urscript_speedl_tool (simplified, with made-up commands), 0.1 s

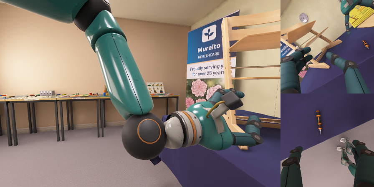R 446 117 89, 0 100 0, -18 0 -98, 126, tips 0 -75 146, 12 74 147, -12 74 147. L 233 73 238, 97 -4 25, 21 71 -68, 38, tips 0 6 144, 12 -51 147, -12 -48 147. Base. Head 29 5. Camera 298, 0 9 100, 100 0 0

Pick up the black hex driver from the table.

right: speedl(in_tool([0.000, 0.000, 0.000, 0.00, 0.00, 0.00]), a=5)
right: rq_move(0)
right: set_thumb([0.000, 0.000, 0.000])
right: set_index([0.000, 0.000, 0.000])
right: set_middle([0.000, 0.000, 0.000])
left: speedl(in_tool([0.000, 0.000, 0.000, 0.00, 0.00, 0.00]), a=5)
left: rq_move(179)
left: set_thumb([0.000, 0.000, 0.000])
left: set_index([0.000, 0.000, 0.000])
left: set_middle([0.000, 0.000, 0.000])
set_base([-0.004, -0.051, 0.06])
set_head([0.00, 0.00])
